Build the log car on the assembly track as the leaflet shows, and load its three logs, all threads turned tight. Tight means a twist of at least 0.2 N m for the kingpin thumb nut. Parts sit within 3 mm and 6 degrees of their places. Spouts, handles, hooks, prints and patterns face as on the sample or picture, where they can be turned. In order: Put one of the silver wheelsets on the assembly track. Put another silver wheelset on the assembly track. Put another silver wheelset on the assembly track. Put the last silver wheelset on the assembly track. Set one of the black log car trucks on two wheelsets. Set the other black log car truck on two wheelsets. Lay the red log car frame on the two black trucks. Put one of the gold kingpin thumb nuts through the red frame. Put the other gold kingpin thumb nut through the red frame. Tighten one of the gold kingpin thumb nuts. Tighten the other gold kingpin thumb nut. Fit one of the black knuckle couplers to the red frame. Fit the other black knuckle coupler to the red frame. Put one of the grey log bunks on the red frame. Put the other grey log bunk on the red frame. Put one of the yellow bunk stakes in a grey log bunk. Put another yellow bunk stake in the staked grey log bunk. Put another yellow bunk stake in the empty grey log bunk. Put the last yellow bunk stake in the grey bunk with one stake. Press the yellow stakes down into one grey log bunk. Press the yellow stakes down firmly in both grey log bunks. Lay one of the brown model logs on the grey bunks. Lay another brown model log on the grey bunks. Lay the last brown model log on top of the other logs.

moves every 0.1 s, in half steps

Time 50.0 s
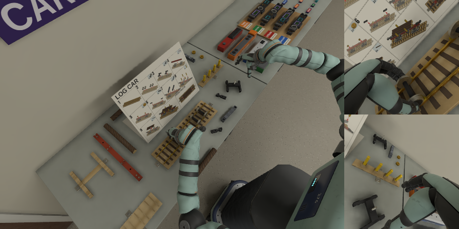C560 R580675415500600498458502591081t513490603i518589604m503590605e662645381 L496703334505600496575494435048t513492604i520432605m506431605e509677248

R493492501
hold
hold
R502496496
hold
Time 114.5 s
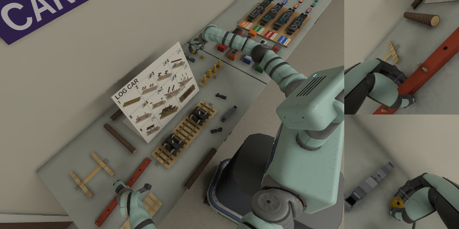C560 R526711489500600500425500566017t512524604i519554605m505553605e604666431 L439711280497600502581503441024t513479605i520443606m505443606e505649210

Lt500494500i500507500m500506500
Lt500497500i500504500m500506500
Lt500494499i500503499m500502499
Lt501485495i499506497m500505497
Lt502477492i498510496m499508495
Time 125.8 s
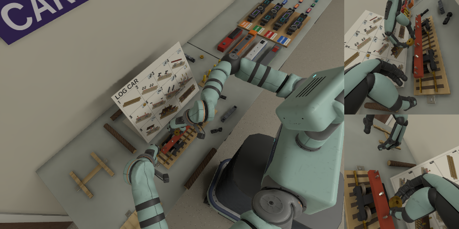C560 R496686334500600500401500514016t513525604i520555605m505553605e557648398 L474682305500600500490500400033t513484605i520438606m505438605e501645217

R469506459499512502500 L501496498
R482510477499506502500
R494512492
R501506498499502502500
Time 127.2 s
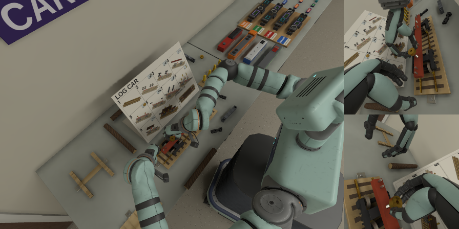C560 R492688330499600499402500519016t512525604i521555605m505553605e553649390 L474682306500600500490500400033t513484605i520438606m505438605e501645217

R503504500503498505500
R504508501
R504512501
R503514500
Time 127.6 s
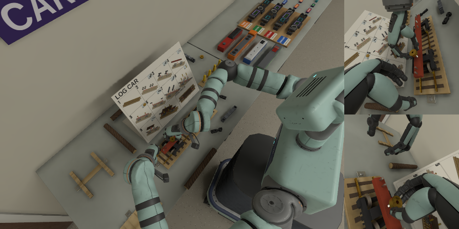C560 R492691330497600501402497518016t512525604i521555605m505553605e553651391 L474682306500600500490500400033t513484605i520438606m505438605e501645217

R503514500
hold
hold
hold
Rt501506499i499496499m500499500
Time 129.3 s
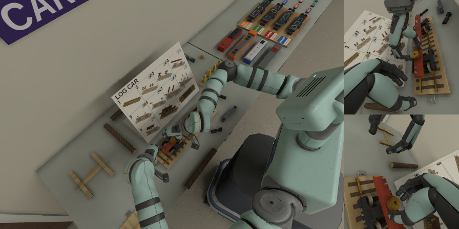C560 R492690330497600501402497518030t512518604i520561605m505561605e553651391 L474682306500600500490500400033t513484605i520438606m505438605e501645217

R516476524500502500500
R528486544500506500500i500502500
R542492569500508500500
R550494584500508500500
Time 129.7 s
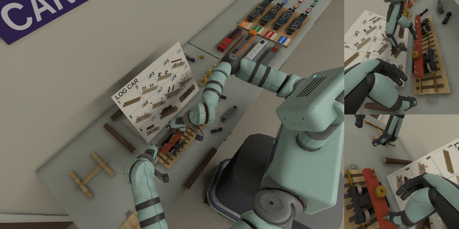C560 R497687339497600501402497522035t513516604i520563605m505564605e558648400 L474682306500600500490500400033t513484605i520438606m505438605e501645217

R555494593500510500500
R558494596500510497500
R558496596500510497500
R558494596501510498500
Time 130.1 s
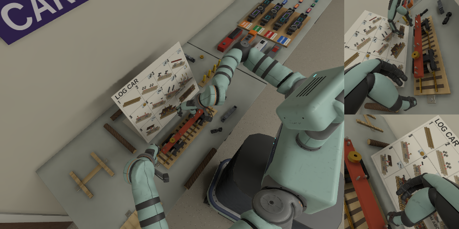C560 R509686360497600500404497529036t513515604i520563605m505564605e573647416 L475682306500600500490500400033t513484605i520438606m505438605e501645217

R560494597501510498500e588506563
R560496597500510497500
R557496597500510497500
R557494597501510498500
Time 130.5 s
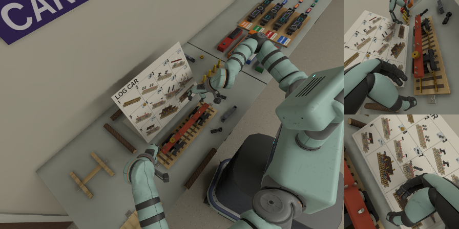C560 R522686381498600500407498536036t513515604i520563605m505564605e594647429 L474682306500600500490500400033t513484605i520438606m505438605e501645217

R558494596501510498500
R558494596500510500500
R558494596500510500500 L503498500
R555496596501512498500
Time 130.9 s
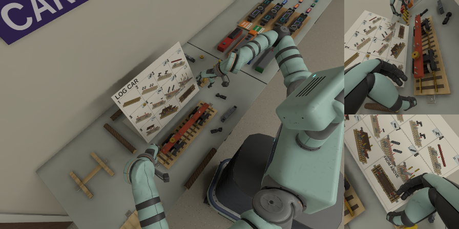C560 R534685402497600500409498542036t513515604i520563605m505564605e619644434 L475682306500600500490500400033t513484605i520438606m505438605e501645217

R552496596500512497500
R545498598500510497500
R540500602501510498500
R532504605500512500500
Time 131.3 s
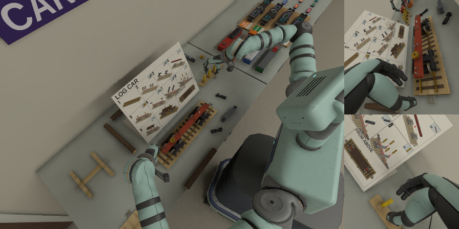C560 R544685425499600500413499550036t513515604i520563605m505564605e638638431 L475682306500600500490500400033t513484605i520438606m505438605e501645217

R523508606500512500500
R512512607501512498500
R501514608501512498500
R491516604500510500500
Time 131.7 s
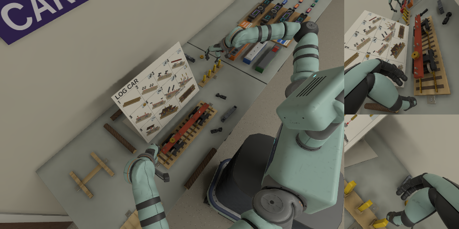C560 R547688449500600500418500557036t513515604i520563605m505564605e641638430 L475682306499600500490500400033t513484605i520438606m505438605e501645217

R482520602502510501500
R475522599503510500500
R468522591503510500500
R468520572502510501500
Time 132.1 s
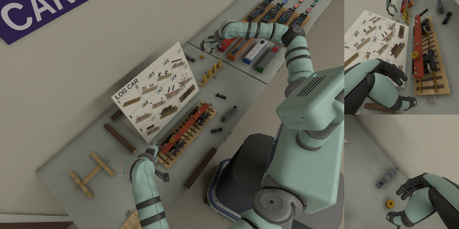C560 R542693471500600500422500563036t513515604i520563605m505564605e631646434 L475682306499600500490500400033t513484605i520438606m505438605e501645217

R474514549
R484506528503504500500
hold
hold
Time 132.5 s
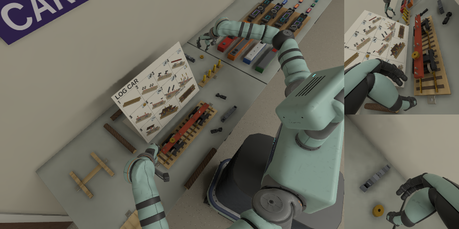C560 R538696479500600500425500566036t513515604i520563605m505564605e625650434 L475682306499600500490500400033t513484605i520438606m505438605e501645217

R501498496500500500500
R500498497
hold
R500506497e496500499
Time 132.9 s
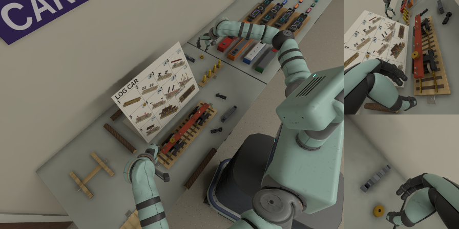C560 R538696479500600500425500566036t513515604i520563605m505564605e624650434 L475682306500600500490500400033t513484605i520438606m505438605e501645217

R500524494e492506501
R500540494
R500554497
R500552497t500502500i500499500m500499500
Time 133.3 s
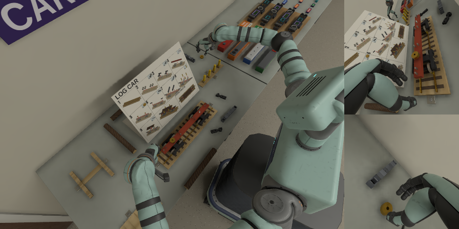C560 R538705478500600500425500566036t513515604i520563605m505564605e624653434 L475682306500600500490500400033t513484605i520438606m505438605e501645217

R501540498t500507499i500497499m500497499
R503524497t500502500i500499500m500499500
R503508497t500506499i500497499m500497499
Rt501509498i500495499m500495499
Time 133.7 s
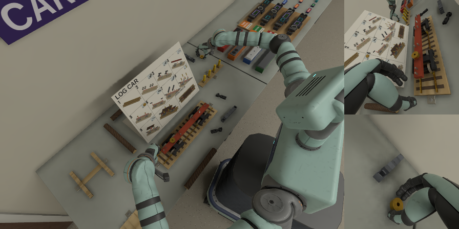C560 R538712478500600500425500566030t513519604i520562605m505562605e623656434 L475682306500600500490500400033t513484605i520438606m505438605e501645217

Rt500507499m500496500
Rt500509498i499495499m500495499
Rt500508498i499495499m500496499
Ri499496500
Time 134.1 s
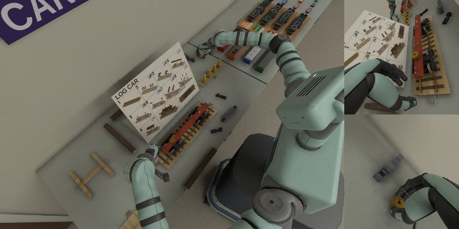C560 R537712478500600500425500566019t513526603i520557604m505557604e623656434 L475682306500600500490500400033t513484605i520438606m505438605e501645217

Rt501508498i500495500m500496499
Ri500494499m500495499
Rt501508498
Rt501509498i499494499
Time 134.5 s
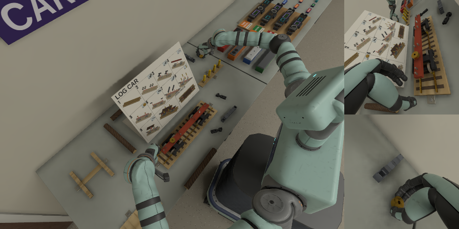C560 R538711478500600500425500566018t513526603i520556605m505557604e623656434 L475682306499600500490500400033t513484605i520438606m505438605e501645217

hold
Rt501510498m500495499
R501496496
Rt501511497i499493499
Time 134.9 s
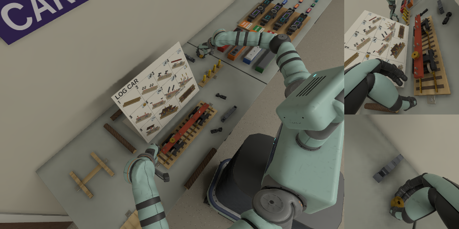C560 R537711478500600500425500566018t513526604i520556605m505556605e623656434 L475682306500600500490500400033t513484605i520438606m505438605e501645217

hold
hold
R503478497
R501454496
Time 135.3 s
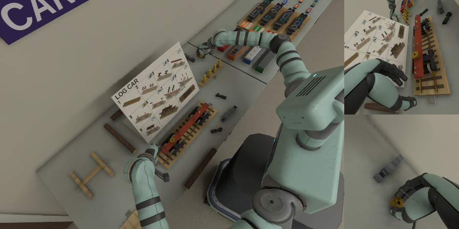C560 R537711478500600500425500566018t513526604i520556606m505556605e624655434 L475682306500600500490500400033t513484605i520438606m505438605e501645217

R500434487
R499424476500498500500
R496424458500490500500
R493434437498482499500
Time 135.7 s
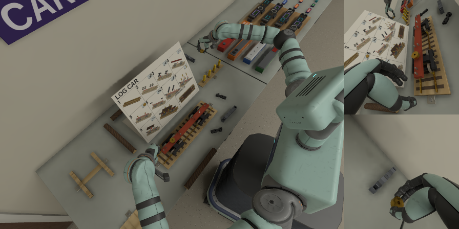C560 R537695473500600500422500563018t513526604i520556606m505556605e626649434 L475682306499600500490500400033t513484605i520438606m505438605e501645217

R491450417498474499500
R490462403499470502500
R489474394499470502500
R488478393498472499500
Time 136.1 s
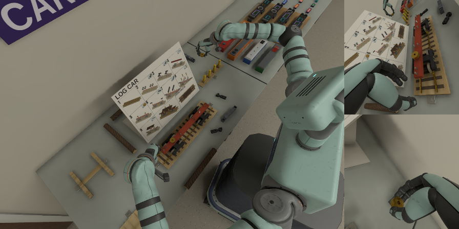C560 R535687456500600500412500548018t513526604i520556606m505556605e630644434 L475682306500600500490500400033t513484605i520438606m505438605e501645217

R488480393498472499500
R489484392497470500500
R489488392497470500500e483496501
R489490392499470502500
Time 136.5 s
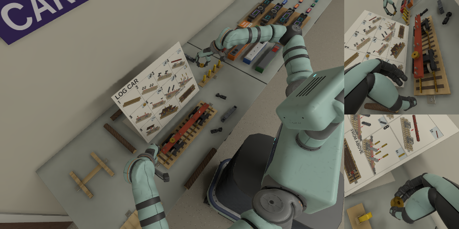C560 R532684430500600500403500526017t513526604i520556606m505556605e628643433 L475682306500600500490500400033t513484605i520438606m505438605e501645217

R488492390500470500500
R488494390498470499500
R488498390497470500500
R488502393497472500500
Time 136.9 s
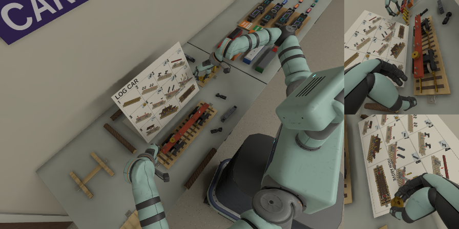C560 R529683406500600500400500503017t513526604i520556606m505556605e621644434 L475682306499600500490500400033t513484605i520438606m505438605e501645217

R488504393498472499500
R489506392500470500500
R489506394499472502500
R491506399497472500500t502511497i499493498
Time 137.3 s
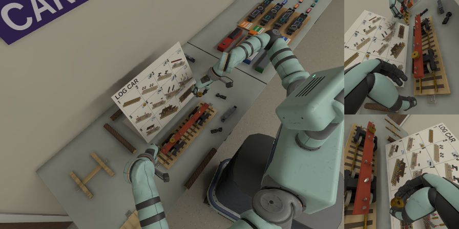C560 R526685382500600500402500482017t513526604i520556606m505556605e607648433 L475682306500600500490500400033t513484605i520438606m505438605e501645217

R492504413499476502500
R494504430500482500500
R496508455498488499500
R500512479499494502500
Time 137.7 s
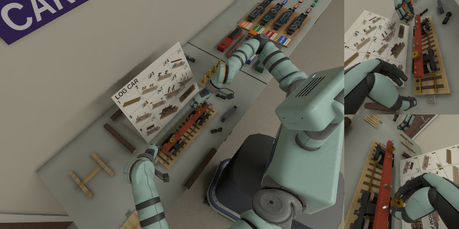C560 R524687367501600500405501468017t514526604i520556606m505556605e595651430 L475682306500600500490500400033t513484605i520438606m505438605e501645217

R504508493499498502500
hold
hold
hold
hold
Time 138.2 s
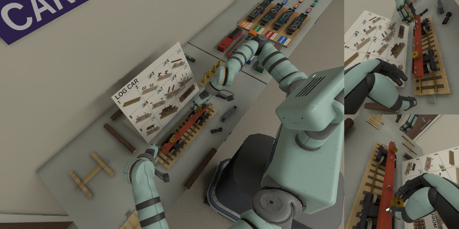C560 R524688366500600499406500467017t514526604i520556606m505556605e595652429 L475682306500600500490500400033t513484605i520438606m505438605e501645217

hold
R502498501
R503498503
hold
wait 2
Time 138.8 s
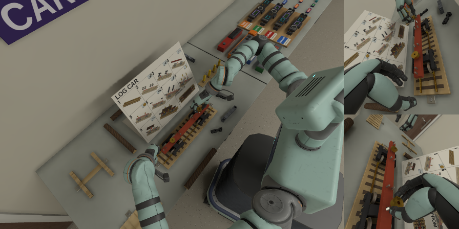C560 R524688366500600499406500467017t514526604i520556606m505556605e595652430 L475682306500600500490500400033t513484605i520438606m505438605e501645217

R504498501500500503500
R506500502499500504500
R509500502498500506500
R507500501498500506500
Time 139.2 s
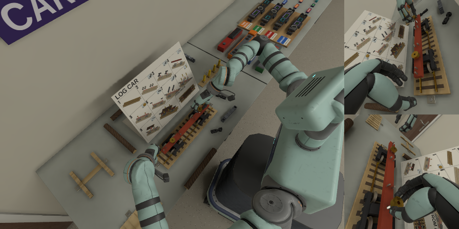C560 R525689367497600498406497467017t514526604i520556606m505556605e597653430 L475682306500600500490500400033t513484605i520438606m505438605e501645217

R504506501
R503512500
R503516500
R503514500
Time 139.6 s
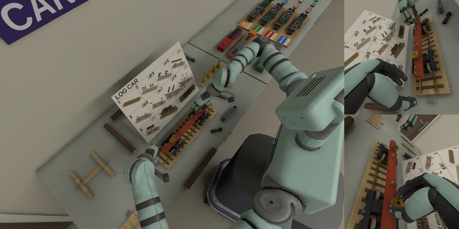C560 R525692367496600498406496467017t514526604i520556606m505556605e598655431 L475682306500600500490500400033t513484605i520438606m505438605e501645217

R503506500
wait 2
Rt500506499i499496499m500498500
Rt500499500i500500501m500499500
Ri500501500m500501500
Rt500499500i500502500m500502500
Rt500498500m500503500
Rt500497500i500503500m500503500
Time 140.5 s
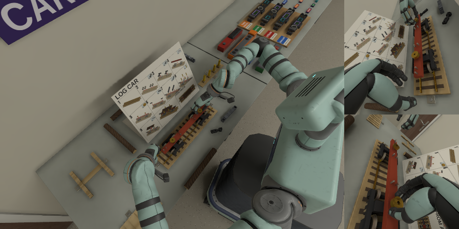C560 R525693367496600498406496467022t514523604i520558606m505558605e598656431 L475682306500600500490500400033t513484605i520438606m505438605e501645217

Rt500496500i500503500m500503500
Rt500496500
hold
Rt499498500
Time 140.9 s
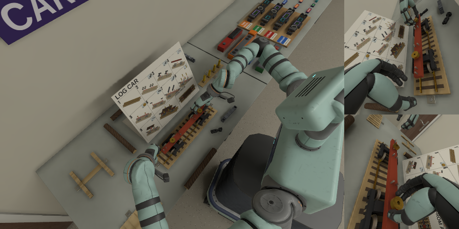C560 R525693367496600498406496467029t514519604i520561606m505561605e598656431 L475682306500600500490500400033t513484605i520438606m505438605e501645217

R503488500
R503474500t499499500
R499466502
R491464508m501500500
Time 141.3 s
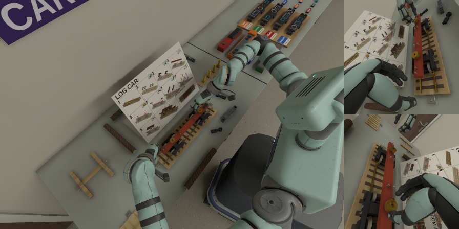C560 R525688367496600498406496467030t513518604i520561606m505561605e598653431 L475682306500600500490500400033t513484605i520438606m505438605e501645217

R480464517
R471462528
R471464528
R478472520
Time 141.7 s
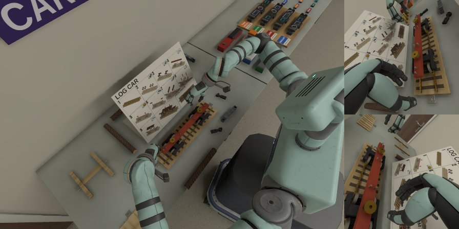C560 R518681373496600498406496467030t513518604i520561606m506561605e597649430 L475682306500600500490500400033t513484605i520438606m505438605e501645217

R487482512
R496492505
R502496501
hold
hold
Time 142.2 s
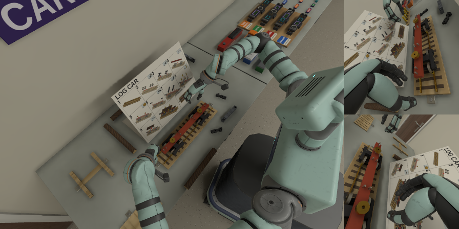C560 R517679374496600498406496467030t513518604i520561606m506561605e596649430 L475682306500600500490500400033t513484605i520438606m505438605e501645217

R503490500e500494497 L503490500e498504506
R504474498502500501500e504474495 L504474498e500500506
R505458497e508456491 L505456497e502488507
R504448498e509450489 L505448497e502478510
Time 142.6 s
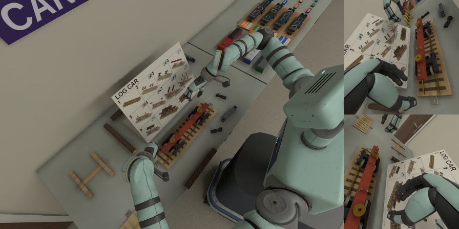C560 R517672374496600499406495467030t513518604i520561606m506561605e597643429 L475675305499600500490500400033t513484605i520438606m505438605e501644217

R503446500e507450488 L504446501e503474513
R503456500e506454490 L502454501e503476513
R499468502e505462491 L499468502e503480513
Re504478493 L499486502e501492511
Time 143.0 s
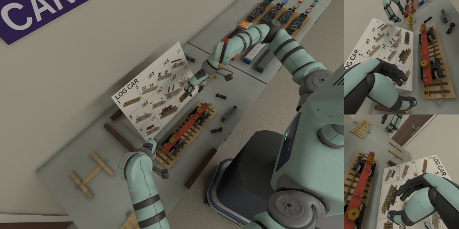C560 R517664374496600499406496467030t513518604i520561606m506561605e599632426 L475666306500600500490500400033t513484605i520438606m505438605e503638219

R499496502 L499498502
hold
hold
hold
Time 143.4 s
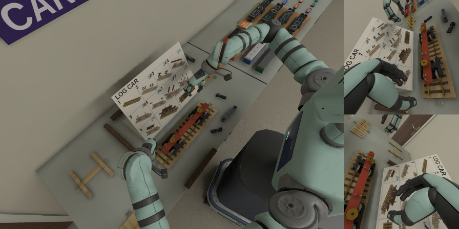C560 R517664374496600499406496467030t513518604i520561606m506561605e599631426 L474667306500600500490500400033t513484605i520438606m505438605e503638220

hold
B499504496
B498516485
B496531470
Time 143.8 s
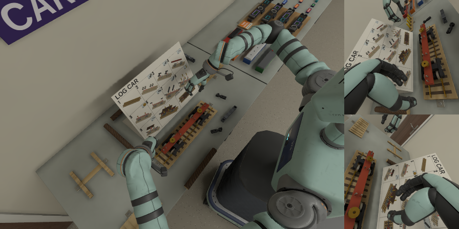C560 R519664374495600498405495470030t513518604i520561606m506561605e601631424 L474666308499600499487499401033t513484605i520438606m505438605e500638219

R497496488 B495543458
B494550453
B494550453
B495542459
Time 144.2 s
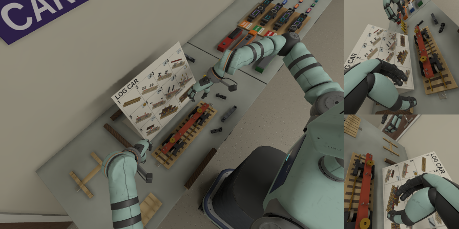C560 R520664364496600500401496484030t513518604i520561606m506561605e610631405 L467667305500600500473500404033t513484605i520438606m505438605e483638216

B496529472
R508500514497500501500 B498513487
hold
hold
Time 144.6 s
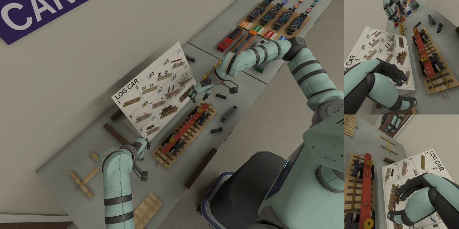C560 R522665365496600499401496487030t513518604i520561606m506561605e614631398 L466667307499600500470500405033t513484605i520438606m505438605e476638217

hold
hold
hold
hold
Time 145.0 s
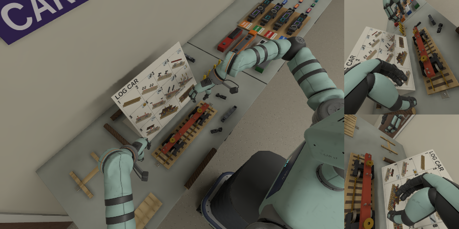C560 R522664364496600499401496487030t513518604i520561606m506561605e613631398 L466667306500600500470500405033t513484605i520438606m505438605e476638216

hold
hold
hold
hold
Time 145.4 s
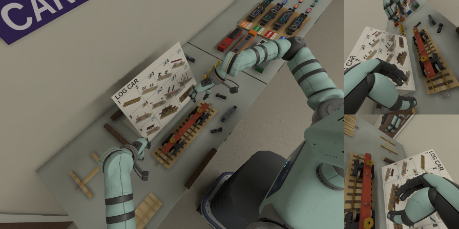C560 R522664364496600499401496487030t513518604i520561606m506561605e613631398 L466667307499600500470500405033t513484605i520438606m505438605e476638216

Le499528511
Le499556520
Le501570528
Le504574536
